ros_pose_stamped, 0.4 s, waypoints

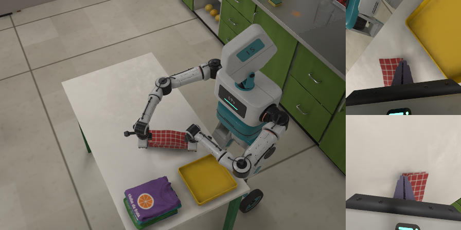R 550 -229 840, -19 -21 -96, -63 -72 29, 2. L 353 -53 841, -19 -22 -96, 63 72 -29, 2. Base. Camera 1140 836 2557, -38 -52 -77, -80 60 -1
right_pose: {position: {x: 0.5504, y: -0.2292, z: 0.8397}, orientation: {x: 0.926, y: -0.349, z: -0.054, w: 0.136}}
right_gripper: {position: 0.0024}
left_pose: {position: {x: 0.3527, y: -0.0534, z: 0.8415}, orientation: {x: -0.346, y: -0.927, z: 0.137, w: 0.050}}
left_gripper: {position: 0.0023}
base: {forward: 0.0000, left: 0.0000, turn_left: 0.000}

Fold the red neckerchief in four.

right_pose: {position: {x: 0.5613, y: -0.2175, z: 0.8263}, orientation: {x: 0.925, y: -0.349, z: -0.052, w: 0.143}}
right_gripper: {position: 0.0056}
left_pose: {position: {x: 0.3626, y: -0.0407, z: 0.8279}, orientation: {x: -0.345, y: -0.926, z: 0.140, w: 0.055}}
left_gripper: {position: 0.0000}
base: {forward: -0.0002, left: 0.0000, turn_left: 0.000}
